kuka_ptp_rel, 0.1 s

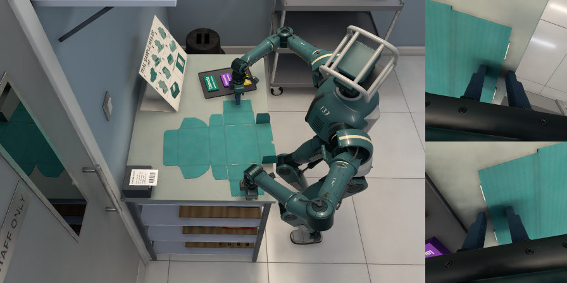R joints 75 60 -80 105 -93 84 -140, 443 -265 15, 0 12 -99, -8 99 12, 32. L joints 111 63 -125 116 -85 66 -127, 402 269 15, 2 -11 -99, -7 99 -12, 33. Torso joints 348. Base. Camera 517 1005 1438, 3 -58 -82, -100 -3 -1

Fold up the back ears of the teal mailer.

R: PTP_REL {A1 0.92, A2 -0.36, A3 -0.75, A4 0.39, A5 0.28, A6 -0.06, A7 0.83}
R: GRIP(32.1)
L: PTP_REL {A1 0.06, A2 -0.47, A3 0.28, A4 0.27, A5 0.07, A6 0.08, A7 0.73}
L: GRIP(32.4)
